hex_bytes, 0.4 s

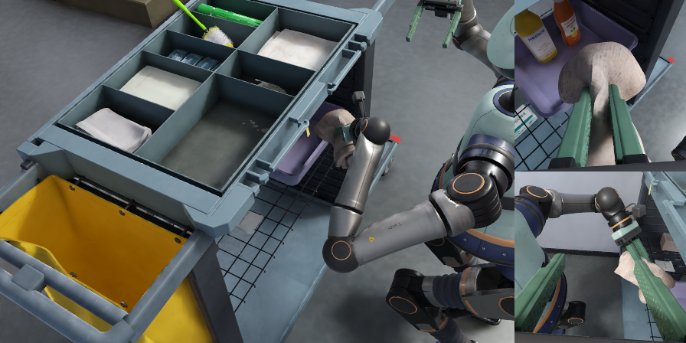R 344 788 1102, -45 37 -81, -86 5 50, 80. L 129 988 1012, -22 64 73, 96 1 29, 17. Camera 1904, -8 74 66, 99 11 0

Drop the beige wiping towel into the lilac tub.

8008008008008008000007C76D0C3180E9FD7E9E20
